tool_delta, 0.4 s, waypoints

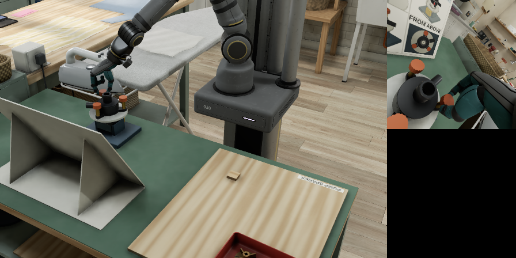R -289 679 1300, 2 100 -1, -100 2 -3, 10, tips 13 24 104, 12 55 106, 5 38 53. Base. Camera 811, 0 53 85, 100 -1 0

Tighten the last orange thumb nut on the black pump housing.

R499500499498500599490t502518494i503479493m500500500 B500500500
